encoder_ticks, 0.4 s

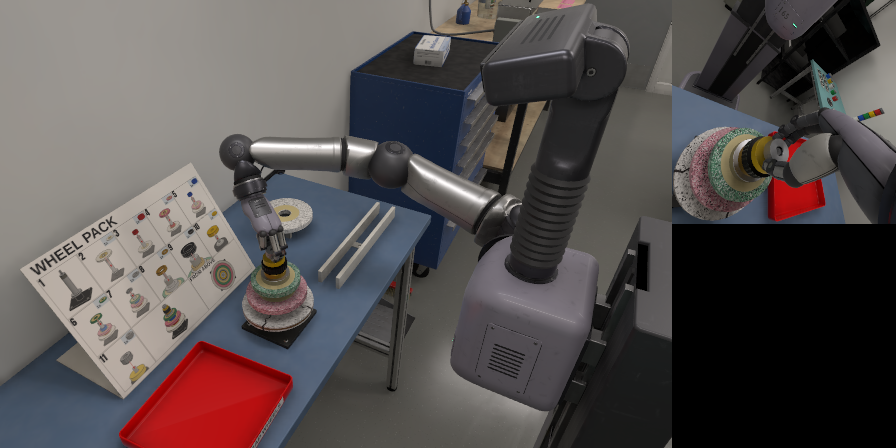R joints 101 16 83 50 -44 -108 -108, 511 -32 200, -1 0 -100, -85 52 1, 22, tips 13 23 104, 21 57 105, 5 57 105, -9 36 47. Torso joints 726. Base. Camera 49 567 806, 38 -71 -59, -88 -47 0
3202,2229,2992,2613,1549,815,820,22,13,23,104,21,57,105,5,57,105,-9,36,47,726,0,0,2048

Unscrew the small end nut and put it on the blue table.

3204,2242,2991,2631,1554,834,846,8,13,27,103,21,55,104,5,55,104,-9,36,47,726,0,0,2048
